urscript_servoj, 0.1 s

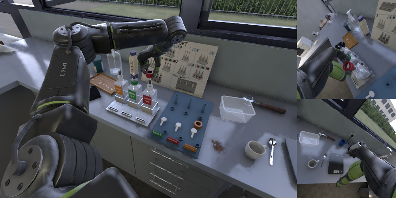R joints 98 23 -61 80 -120 100 -133, 585 -107 372, 0 0 -100, 100 0 0, 96, tips 15 -12 123, 21 106 124, 4 106 125, -13 107 122, -28 104 102. L joints 117 61 -112 90 71 -112 120, 463 482 243, 0 0 -100, 17 -98 0, 28, tips 15 -25 124, 24 -68 125, 5 -69 125, -10 -43 56, -22 -42 51. Torso joints 449. Base. Head 48 41. Camera 80 65 577, 50 56 -66, 74 -67 0
servoj([1.7096, 0.3965, -1.0621, 1.3895, -2.0888, 1.7490, -2.3169]) # right
rq_move(0) # right
set_thumb([0.015, -0.012, 0.123]) # right
set_index([0.021, 0.106, 0.124]) # right
set_middle([0.004, 0.106, 0.125]) # right
set_ring([-0.013, 0.107, 0.122]) # right
set_little([-0.028, 0.104, 0.102]) # right
servoj([2.0417, 1.0690, -1.9625, 1.5773, 1.2374, -1.9625, 2.0935]) # left
rq_move(180) # left
set_thumb([0.015, -0.025, 0.124]) # left
set_index([0.024, -0.068, 0.125]) # left
set_middle([0.005, -0.069, 0.125]) # left
set_ring([-0.010, -0.043, 0.056]) # left
set_little([-0.022, -0.042, 0.051]) # left
set_torso([0.449])
set_base([0.000, 0.000, 0.0000])
set_head([0.8398, 0.7123])

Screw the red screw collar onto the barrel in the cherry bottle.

servoj([1.7095, 0.3974, -1.0619, 1.3913, -2.0887, 1.7494, -2.3164]) # right
servoj([2.0357, 1.0719, -1.9623, 1.5793, 1.2358, -1.9602, 2.0995]) # left
rq_move(220) # left
set_thumb([0.018, -0.053, 0.114]) # left
set_index([0.022, -0.054, 0.121]) # left
set_middle([0.005, -0.054, 0.120]) # left
set_ring([-0.010, -0.044, 0.055]) # left
set_little([-0.021, -0.041, 0.052]) # left
